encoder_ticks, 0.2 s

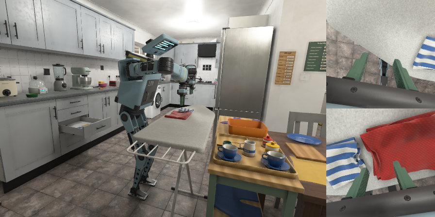R joints 115 25 -107 112 91 -78 87, 401 -83 964, 1 -6 -100, -1 -100 6, 51. L joints 118 53 -101 121 94 -85 67, 408 231 1022, 2 0 -100, 0 -100 0, 52. Torso joints 476. Base. Camera 734 -1431 1207, -34 92 -20, 94 35 3
3357,2329,832,3322,3086,1158,3035,51,3396,2651,900,3423,3118,1086,2810,52,476,0,0,2048

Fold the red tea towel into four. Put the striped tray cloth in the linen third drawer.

3392,2448,835,3403,3100,1149,2990,54,3397,2612,905,3432,3123,1088,2857,52,475,0,0,2048
